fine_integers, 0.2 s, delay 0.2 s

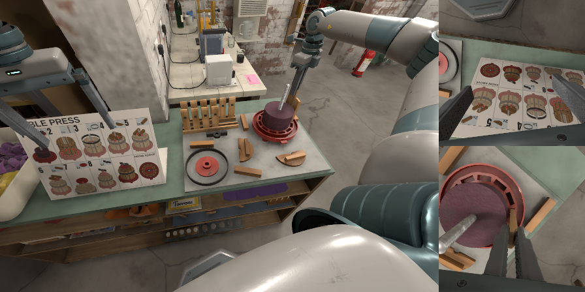R 580 -634 199, 0 0 -100, 24 -97 0, 11. L 520 143 334, 0 0 -100, 0 100 0, 128. Base. Camera 125 -36 609, 58 -28 -76, -44 -90 0
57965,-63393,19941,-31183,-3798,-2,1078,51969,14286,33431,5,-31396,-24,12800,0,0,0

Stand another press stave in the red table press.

57946,-63378,19407,-31179,-3778,-29,0,51965,14280,33442,5,-31394,-22,12800,-6,-15,-3
